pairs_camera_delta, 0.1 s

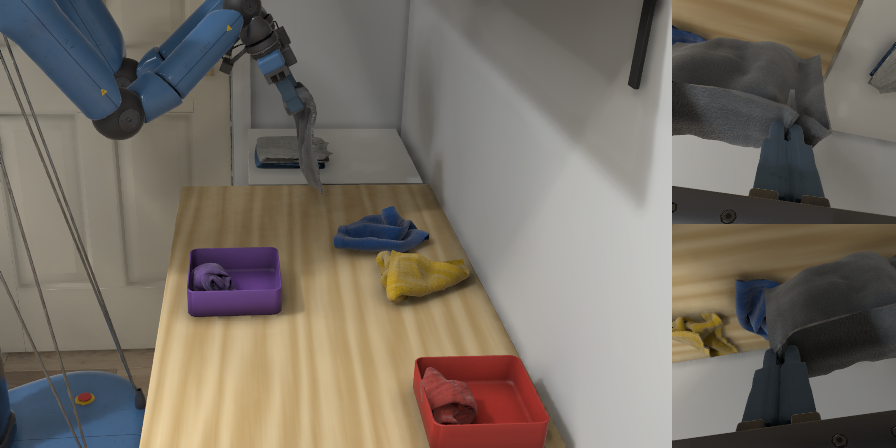R -84 -246 1723, 44 79 44, -13 -43 89, 5. L -105 -316 1868, 43 79 43, -12 -42 90, 3. Base. Camera 1590, 3 -90 -43

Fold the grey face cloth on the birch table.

R: position x=+0 y=+1 z=-2 rotation rx=+0.1 ry=+0.0 rz=+0.0 | L: position x=+0 y=+0 z=-2 rotation rx=+0.2 ry=+0.0 rz=+0.0 grip=-3 | base forward=+0 left=+6 turn_left=+0.0
